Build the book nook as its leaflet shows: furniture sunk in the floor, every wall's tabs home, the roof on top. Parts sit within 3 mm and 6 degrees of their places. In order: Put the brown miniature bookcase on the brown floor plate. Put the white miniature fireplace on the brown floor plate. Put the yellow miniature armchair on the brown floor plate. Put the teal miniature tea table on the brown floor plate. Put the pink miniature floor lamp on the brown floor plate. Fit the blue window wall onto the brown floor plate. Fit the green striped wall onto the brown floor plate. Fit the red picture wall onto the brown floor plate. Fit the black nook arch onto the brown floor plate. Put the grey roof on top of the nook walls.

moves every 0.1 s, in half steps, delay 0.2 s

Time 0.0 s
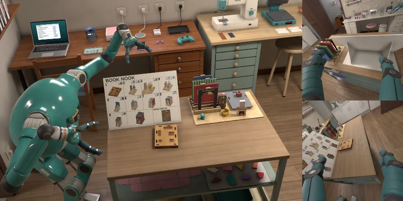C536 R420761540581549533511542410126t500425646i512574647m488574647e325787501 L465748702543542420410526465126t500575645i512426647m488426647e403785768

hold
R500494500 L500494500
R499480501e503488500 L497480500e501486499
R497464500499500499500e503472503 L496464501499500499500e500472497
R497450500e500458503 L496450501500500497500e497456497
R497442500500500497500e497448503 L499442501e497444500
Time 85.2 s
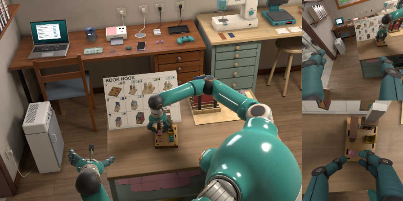C536 R491794586503596528599493514026t500478645i512521647m488521647e557740604 L431719470484542589596526505126t500575645i512426647m488426647e474753386

R555456566501468501500t500501500i500499500m500499500
R560466578501464501500
R564474582501462501500
R564480582501462501500
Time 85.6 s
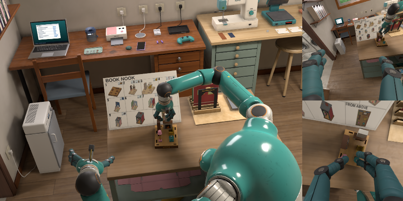C536 R500782596497596528594494532017t500482645i512516646m488516646e570730610 L431720470484542590596526504126t500575645i512426647m488426647e474753386

R564480582501462501500
R564480582501462501500
R564480582503462503500
R563480583503462503500
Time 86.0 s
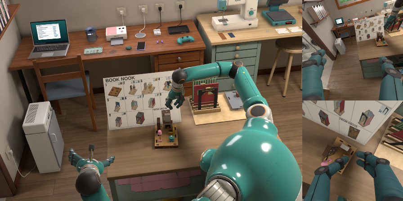C536 R513777614488596527582495557017t500482646i512517647m488517647e594727615 L431719470484542590596526504126t500575645i512426647m488426647e474753386

R564478585501462501500
R564478585501462501500
R564480585503462503500
R566480584503462503500
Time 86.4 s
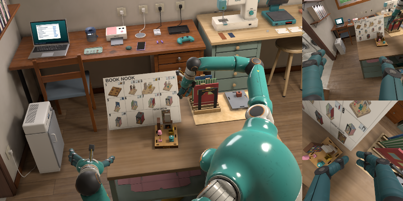C536 R527772632479595523563495578017t500482646i512517647m488517647e614724614 L431719470484542590596526504126t500575645i512426647m488426647e474753386

R564480582500462503500
R564480585500462503500
R563480583501462501500
R564480585501462501500
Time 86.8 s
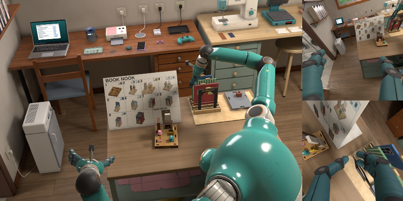C536 R541768650471595516539497592017t500482646i512517647m488517647e626722610 L431719470484542590596526504126t500575645i512426647m488426647e474753386

R557486583500462503500
R549496583500462503500
R534508575501466501500
R520520563501472501500
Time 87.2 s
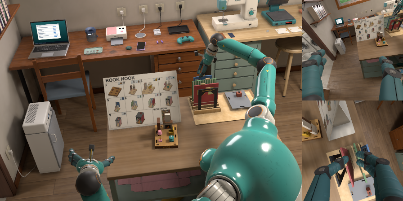C536 R554764668466594506512498599017t500482646i512517647m488517647e625723611 L431719470484542590596526505126t500575645i512426647m488426647e474753386

R507526540503480500500
R499522520503490500500
R498514507
hold
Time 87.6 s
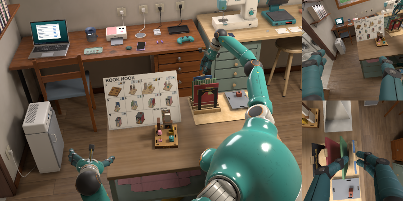C536 R559767681464593498490498600017t500482646i512517647m488517647e611728615 L431720470484542589596526505126t500575645i512426647m488426647e474753386

hold
hold
hold
hold
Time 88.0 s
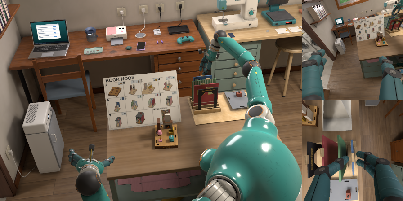C536 R559769682464593498489498599017t500482646i512517647m488517647e610729616 L431719470484542589596527505126t500575645i512426647m488426647e474753386

R497508500
R494518500
R490528501
R489532500
R489532500
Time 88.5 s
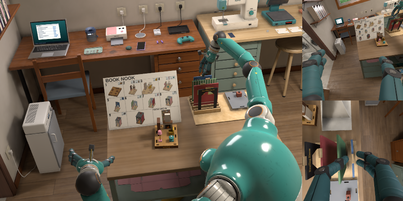C536 R558772682464593498489498599017t500482646i512517647m488517647e610730616 L431719470484542589596526505126t500575645i512426647m488426647e474753386

R492526500
R492520500
R494512500
R497508500
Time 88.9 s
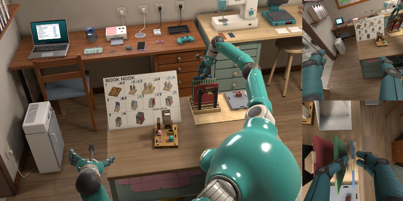C536 R556778682464593498489498599017t500482646i512517647m488517647e610732616 L431719470484542589596526504126t500575645i512426647m488426647e474753386

hold
R500500500
Rt500505500i500495500m500496500
Rm500495500
Rt500506500i500494500m500495500
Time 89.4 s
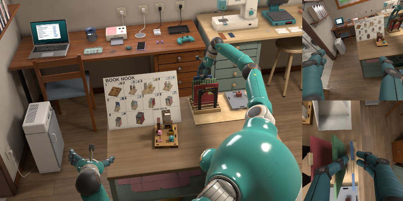C536 R555779681464593498489498599017t500482646i512517647m488517647e610733616 L431719470484542589596526505126t500575645i512426647m488426647e474753386

Rt500506500i500494500m500495500
Rt500506500i500494500m500495500
Rt500506500i500494500m500495500
Rt500502499i500498499m500499499
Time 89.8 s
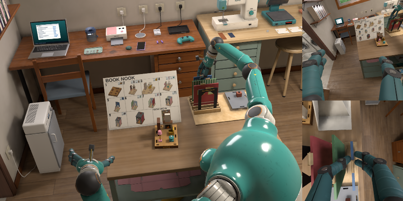C536 R555779681464593498489498599006t500488646i512511647m488511647e610733616 L431719470484542589596526505126t500575645i512426647m488426647e474753386

Rt500510495i500492496m500493497
Rt500518489i500485492m500486493
Rt500524486i500481490m500482491
hold
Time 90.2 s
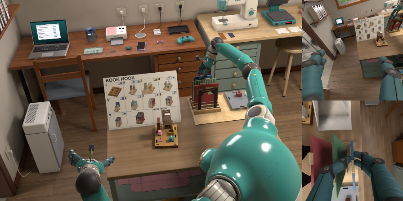C536 R555779682464593498489498599002t500491646i512509647m488509647e610733616 L431719470484542589596526505126t500575645i512426647m488426647e474753386

Rt500522488
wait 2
R500494500
R500484500
R500466500
R501450501
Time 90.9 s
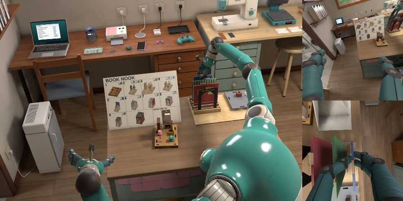C536 R555779682464593498489498599000t500492645i512509647m488509646e610733616 L431719470484542589596526504126t500575645i512426647m488426647e474753386

R510442502
R524442500
R554458500500504500500
R582474498501508499500
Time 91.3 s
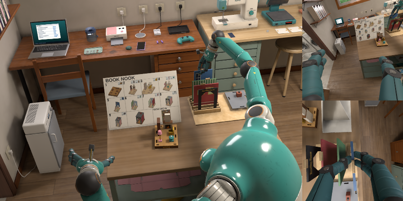C536 R557768682464593498489498599000t500492645i512508647m488509646e607729616 L431719470484542589596526505126t500575645i512426647m488426647e474753386

R603486497501508499500
R611492496500508500500
R611494494500508500500
R602494488501508501500
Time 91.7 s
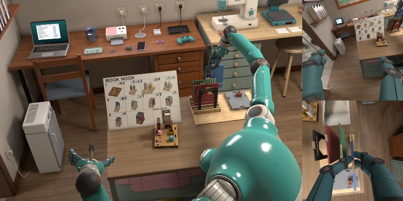C536 R575763682464593501494497600000t500492645i512508647m488509646e619725613 L431719470484542590596527504126t500575645i512426647m488426647e474753386

R584496467503506500500
R562498440501504499500
R542502413e583434419
R526506398499502501500e577442413
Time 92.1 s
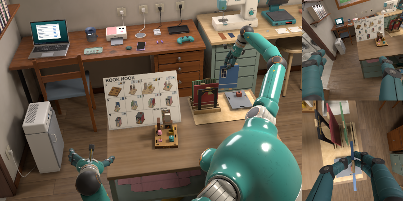C536 R595762677464593504500496600000t500492645i512508647m488509646e636719605 L431719470484542590596526504126t500575645i512426647m488426647e474753386

R516508393
R507508398
R478506417
R448506437
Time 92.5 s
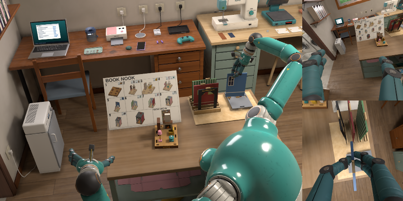C536 R601763655464593505501496600000t500492645i512508647m488509646e653705587 L431719470484542590596527504126t500575645i512426647m488426647e474753386

R418506458499500499500
R399506473
R389506477
R389504477
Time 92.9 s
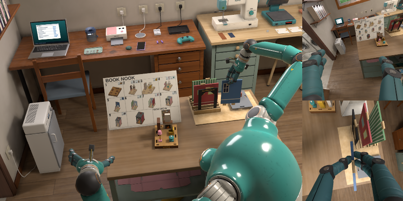C536 R588764643464593505502496600000t500492645i512508647m488509646e655701580 L431719470484542589596526505126t500575645i512426647m488426647e474753386

R389504477
R389506477500502503500
R389506477
R389504477
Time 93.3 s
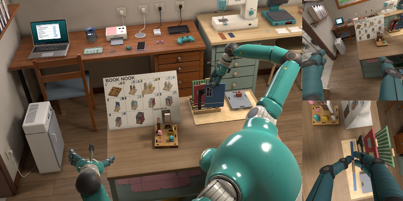C536 R564766638465593504502496600000t500492645i512508647m488509646e647705591 L431719470484542589596526505126t500575645i512426647m488426647e474753386

R391504478
R389504477
R389506477e403570554
R389506477e396552541
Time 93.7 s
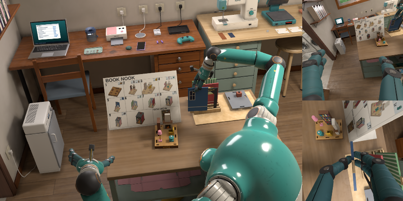C536 R540767633464593505502496600000t500492645i512508647m488509646e635719606 L431719470484542589596527505126t500575645i512426647m488426647e474753386

R391504475
R391504475
R396508476
R403510475
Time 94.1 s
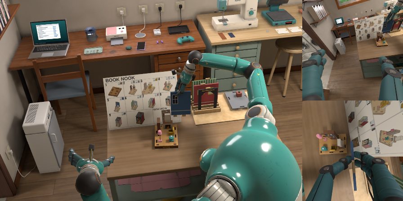C536 R516768628464593505502495600000t500492645i512508647m488509646e612732616 L431719470484542589596526505126t500575645i512426647m488426647e474753386

R429516476503502500500
R457522477
R482522481
R496518487499500501500
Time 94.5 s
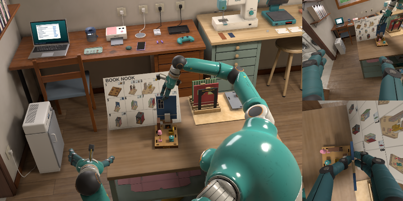C536 R498771622464593506503494600000t500492645i512508647m488509646e592737616 L430720470484542589596526505126t500575645i512426647m488426647e474753386

R500510494
hold
hold
hold
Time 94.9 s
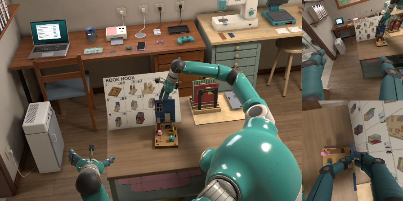C536 R496774620464593506503495600000t500492645i512508647m488509646e590739616 L431719470484542589596527505126t500575645i512426647m488426647e474753386

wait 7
R500504494500502497500
R499508490500504497500
R498508491
R500506497
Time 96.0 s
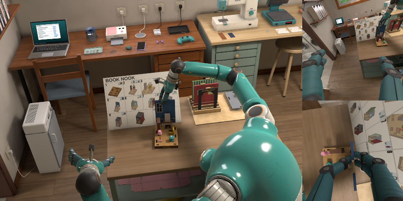C536 R496775619465593506504495600000t500492645i512508647m488509646e590739616 L431719470484542589596526505126t500575645i512426647m488426647e474753386

R501506501
R501508501
R500510500
R500510500
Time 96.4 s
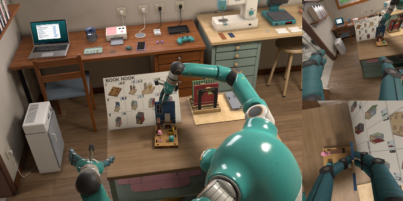C536 R496776619465593507505495600000t500492645i512508647m488509646e590739616 L431719470484542589596526504126t500575645i512426647m488426647e474753386

R500512500
R500512500
R500510500
R500506500
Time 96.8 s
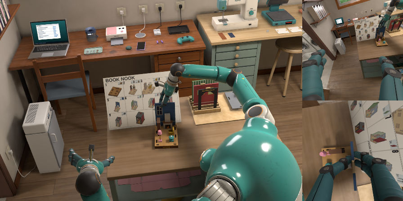C536 R496779619465593506505495600000t500492645i512508647m488509646e590740616 L431719470484542589596526505126t500575645i512426647m488426647e474753386

R500504500
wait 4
Rt500511495i500490496m500490496
Rt500499500i500499500m500499500
Rt500499500i500501500m500501500
Rt500498500i500503500m500503500
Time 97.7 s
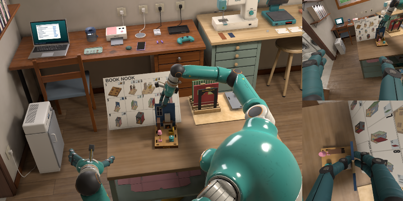C536 R496779619465593507505495600001t500491645i512509647m488509646e590741616 L431720470484542589596526505126t500575645i512426647m488426647e474753386

R500502500t500497500i500504500m500504500
R500496500t500493500i500507500m500507500
R504488499i500505500m500505500
R507480499
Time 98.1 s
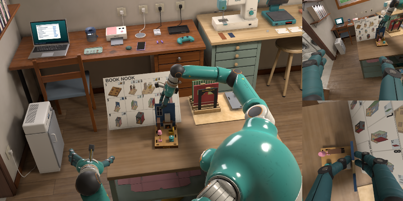C536 R496780619465593506505495600007t500488646i512512647m488512647e590741616 L431720470484542589596526504126t500575645i512426647m488426647e474753386

R514466498
R523456498501500499500
R538454509500498494500
R551458523499496487500
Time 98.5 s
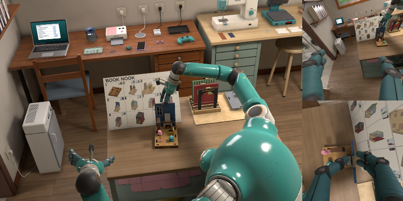C536 R499774618465593507505495600017t500482646i512516647m488517647e591739617 L431719470484542589596526504126t500575645i512426647m488426647e474753386

R563470548497496479500
R568486568497494473500
R570496580497492470500
R571498581499492469500
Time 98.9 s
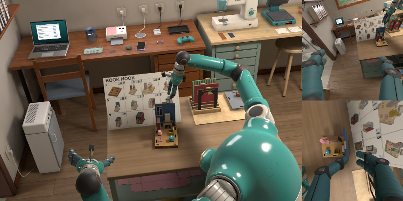C536 R511767626476597505502495600017t500482646i512516647m488517647e596734617 L431719470484542590596527505126t500575645i512426647m488426647e474753386

R571498581499492469500
R571496581500492470500e490478495
R574498581501494475500e496474496
R576496583501496480500e499480496
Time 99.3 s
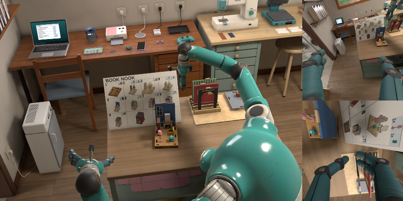C536 R527766643498600502494498600017t500482646i512516647m488517647e595731616 L431719470484542589596526505126t500575645i512426647m488426647e474753386

R576496583502496482500
R573500580502496482500
R562504568502496485500
R551510553502496487500
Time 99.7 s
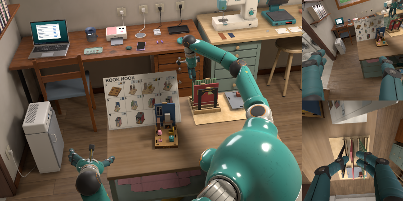C536 R544765661513599502491499600017t500482646i512516647m488517647e594727615 L431719470484542589596527505126t500575645i512426647m488426647e474753386

R533514533
R515514516502500496500
R505510506
hold
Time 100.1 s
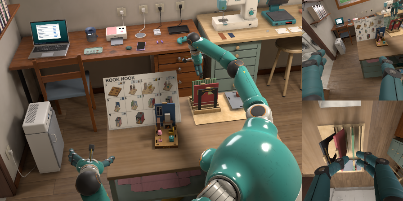C536 R553767671520598503489499599017t500482646i512516647m488517647e591726615 L431719470484542589596526505126t500575645i512426647m488426647e474753386

hold
hold
hold
R500510500
R501520499
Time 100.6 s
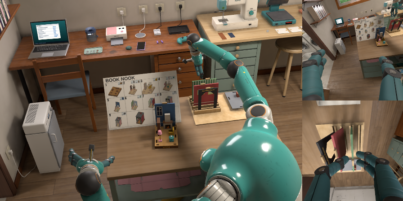C536 R554768671521598503489499599017t500482646i512516647m488517647e591727615 L431719470484542589596526505126t500575645i512426647m488426647e474753386

R503530500
R504534502499500501500
R507532502
R506528500
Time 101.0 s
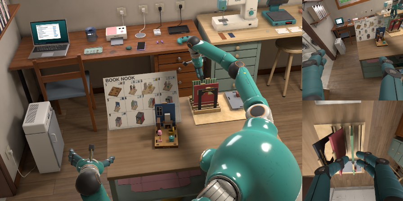C536 R554773671520598503489499599017t500482646i512516647m488517647e592729616 L431719470484542589596526504126t500575645i512426647m488426647e474753386

R503522500
R503516500
hold
hold
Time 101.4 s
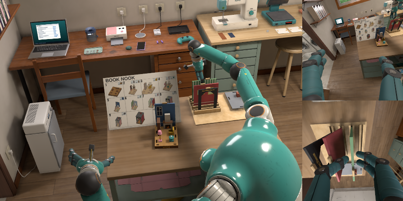C536 R555778671520598503489500599017t500482646i512516647m488517647e595731616 L431719470484542589596526505126t500575645i512426647m488426647e474753386

hold
Rt500505500i500494500m500495500
hold
Rt500505500i500494500m500495500
Rt500505500i500494500m500495500
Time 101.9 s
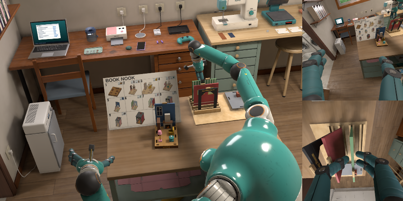C536 R555779671520598503489500599013t500484646i512514647m488515647e595732616 L431719470484542589596526505126t500575645i512426647m488426647e474753386

Rt500505500i500494500m500495500
Rt500505500i500494500m500495500
Rt500500499i500499499m500494500
Rt500509496i500492496m500494497
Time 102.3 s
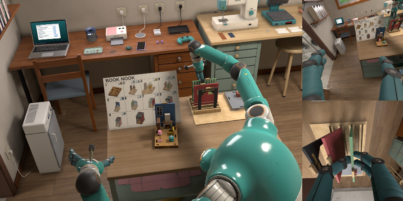C536 R555779671520598503489500599003t500489646i512509648m488509647e595732616 L431719470484542589596526505126t500575645i512426647m488426647e474753386

Rt500518491i500485493m500488494
Rt500525486i500481491m500484491
Ri500481491
hold
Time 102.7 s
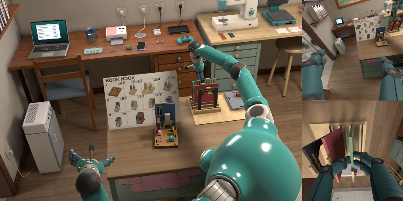C536 R555779671520598503489500599001t500490646i512507647m488508647e595732616 L431719470484542589596526504126t500575645i512426647m488426647e474753386

Rt500523487m500483491
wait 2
R500492500
R500482500
R499464501
R500446503
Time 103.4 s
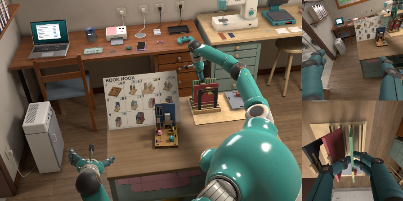C536 R555778671520598503489500599000t500490645i512507647m488507646e595731616 L431719470484542589596526504126t500575645i512426647m488426647e474753386

R501430501500496500500
R508418500500492500500
R516408499501482499500
R523400498501474499500
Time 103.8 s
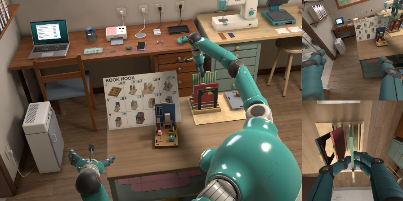C536 R555765672520598503487500599000t500490645i512507647m488507646e592727615 L431719470484542589596526505126t500575645i512426647m488426647e474753386

R529396496501470499500e505434482
R527396494500470500500e505426473
R522400491501468501500e501424472
R509414481501468499500e501440475
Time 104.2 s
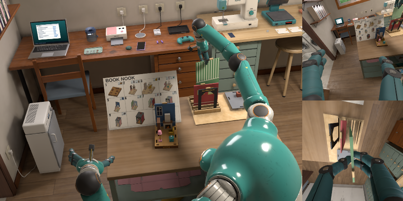C536 R560743672519598507468499595000t500490645i512507647m488507646e591716612 L431719470484542589596527505126t500575645i512426647m488426647e474753386

R485430463503470500500e522448477
R457470444501470499500e523472490
R438482429500470500500e523478490 Le501498499
R428488422499472501500e510482491
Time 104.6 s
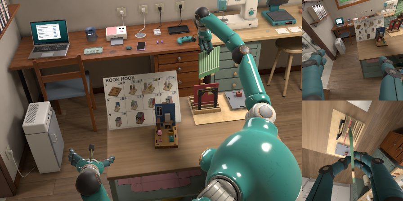C536 R560727666517598513447498585000t500490645i512507647m488508646e593702607 L431720470484542589596526504126t500575645i512426647m488426647e474753386

R424500420500474500500e497490494
R423494419501472501500
R423494419499472501500
R423496419499472501500
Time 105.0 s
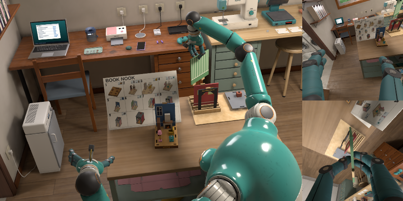C536 R544725649513598516431497572000t500490645i512507647m488508646e596698605 L431720470484542589596526505126t500575645i512426647m488426647e474753385

R423496419499472501500
R424494420499472501500
R424496420500472500500
R424496420501472501500e454482480
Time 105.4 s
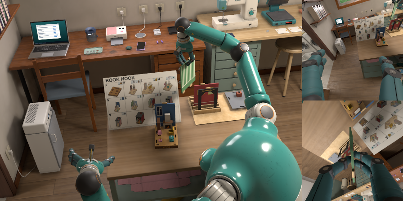C536 R528724632509598518417497556000t500490645i512507647m488508646e591696603 L431719470484542589596526505126t500575645i512426647m488426647e474753385

R424496420500472503500e453482475
R426494419499472501500e447486472
R424498420500472500500e440492470
R423494419500472503500e442492466
